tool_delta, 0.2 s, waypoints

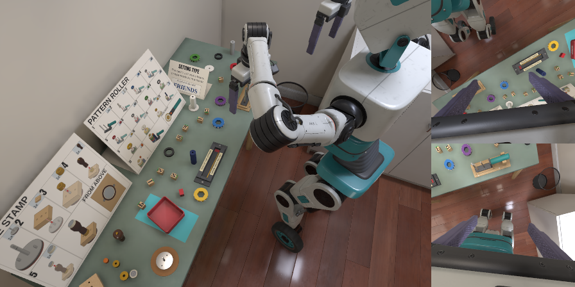R 391 677 898, 0 100 0, 73 0 68, 128. L 108 744 679, 0 100 2, -70 1 -71, 128. Base. Camera 1859, 0 83 55, 100 0 0

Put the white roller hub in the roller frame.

R500500500 L489523494503495490500
